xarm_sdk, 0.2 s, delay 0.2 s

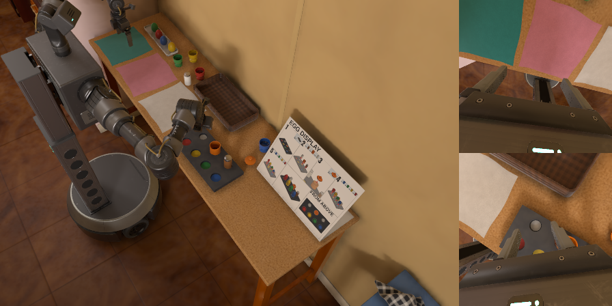R 412 -435 121, 35 30 -89, 66 -75 0, 61. L 385 201 211, 0 0 -100, 0 -100 0, 110. Camera -174 -1389 1486, 35 46 -82, 80 -60 1
right.set_servo_cartesian([412.1, -435.2, 120.8, 179.8, -27.5, 41.4])
right.set_gripper_position(470)
left.set_servo_cartesian([385.0, 200.7, 211.4, -179.8, -0.1, 0.0])
left.set_gripper_position(850)

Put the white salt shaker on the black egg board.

right.set_servo_cartesian([435.0, -396.0, 138.9, 177.6, -30.3, 45.5])
left.set_servo_cartesian([384.8, 200.8, 211.4, -179.9, -0.1, 0.0])
